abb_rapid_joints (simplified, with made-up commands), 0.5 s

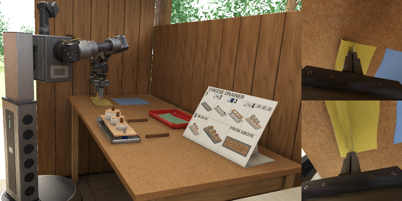R joints 101 4 -116 102 -63 6 -56, 468 -46 71, 0 0 -100, 90 -44 0, 2. L joints 100 13 -120 84 -63 13 45, 572 140 70, 0 0 -100, 89 -45 0, 2. Torso joints 713. Base. Camera -839 -1636 458, 75 63 -19, 65 -76 6
T_ROB_R: MoveAbsJ [101.1,3.8,-116.0,102.3,-63.2,5.6,-56.5], v10, fine, tool0;
T_ROB_R: g_MoveTo 1.9;
T_ROB_L: MoveAbsJ [100.1,12.7,-119.7,84.3,-63.4,12.6,45.1], v10, fine, tool0;
T_ROB_L: g_MoveTo 1.9;
Set_torso [713.4];
Set_base [0.0,0.0,0.0];

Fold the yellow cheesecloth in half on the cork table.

T_ROB_R: MoveAbsJ [97.6,4.7,-119.1,96.1,-61.1,4.5,-63.1], v100, fine, tool0;
T_ROB_R: g_MoveTo 0.0;
T_ROB_L: MoveAbsJ [95.9,8.0,-121.8,73.4,-61.5,13.9,40.5], v100, fine, tool0;
T_ROB_L: g_MoveTo 0.0;
